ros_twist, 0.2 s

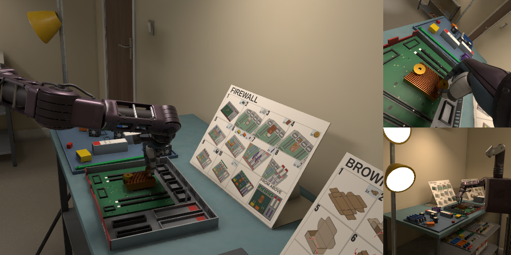R 340 -498 68, -1 0 -100, 47 88 0, 12, tips 13 21 104, 13 55 105, 5 37 55, -9 35 49, -18 35 44. Base. Camera -354 -1190 554, 74 58 -34, 63 -78 4

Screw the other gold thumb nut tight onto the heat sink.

twist: {linear: {x: 0.000, y: 0.004, z: -0.024}, angular: {x: 0.00, y: 0.00, z: 0.00}}
gripper: {position: 0.000}
thumb: {thumb_x: 0.000, thumb_y: 0.000, thumb_z: 0.000}
index: {index_x: 0.000, index_y: 0.000, index_z: 0.000}
middle: {middle_x: 0.000, middle_y: 0.000, middle_z: 0.000}
ring: {ring_x: 0.000, ring_y: 0.000, ring_z: 0.000}
little: {little_x: 0.000, little_y: 0.000, little_z: 0.000}
cmd_vel: {linear: {x: 0.000, y: 0.000}, angular: {z: 0.00}}
